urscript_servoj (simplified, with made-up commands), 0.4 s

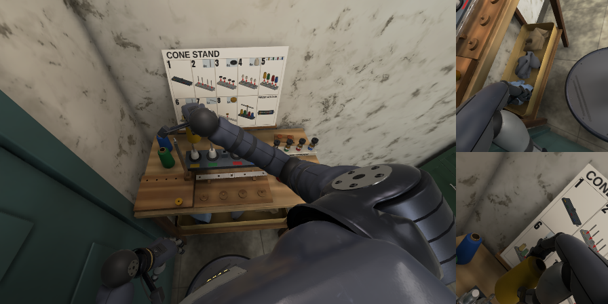R joints 30 26 -33 118 -2 -88 46, 584 -179 218, 33 -7 -94, 93 -16 34, 41, tips 15 18 124, 23 74 125, 6 74 125, -10 42 56, -22 42 51. L joints -15 14 -25 123 20 -88 -38, 268 97 -22, -13 25 -96, -34 90 28, 96, tips 15 12 123, 21 -106 124, 4 -106 125, -13 -107 122, -28 -104 102. Torso joints 737. Base. Head -33 52. Camera 114 -40 661, 52 -33 -79, -54 -84 0
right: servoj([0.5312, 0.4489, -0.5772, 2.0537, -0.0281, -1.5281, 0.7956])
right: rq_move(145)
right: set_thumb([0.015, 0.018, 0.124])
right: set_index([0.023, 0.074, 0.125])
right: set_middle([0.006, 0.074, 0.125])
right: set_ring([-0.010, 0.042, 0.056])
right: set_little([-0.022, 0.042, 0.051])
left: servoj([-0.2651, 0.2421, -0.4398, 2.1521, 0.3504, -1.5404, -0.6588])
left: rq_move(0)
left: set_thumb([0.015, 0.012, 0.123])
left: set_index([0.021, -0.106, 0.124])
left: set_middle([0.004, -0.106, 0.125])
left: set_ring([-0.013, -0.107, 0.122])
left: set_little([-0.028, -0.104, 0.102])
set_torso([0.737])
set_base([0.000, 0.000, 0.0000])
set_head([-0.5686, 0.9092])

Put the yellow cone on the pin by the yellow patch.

right: servoj([0.5269, 0.4254, -0.6007, 2.0257, -0.0466, -1.4914, 0.8035])
right: rq_move(185)
right: set_thumb([0.016, 0.036, 0.120])
right: set_index([0.023, 0.066, 0.123])
right: set_middle([0.006, 0.065, 0.122])
right: set_ring([-0.011, 0.042, 0.057])
right: set_little([-0.021, 0.041, 0.051])
left: servoj([-0.2657, 0.2425, -0.4391, 2.1507, 0.3514, -1.5384, -0.6598])
set_base([0.000, 0.000, 0.0001])
set_head([-0.5658, 0.9100])
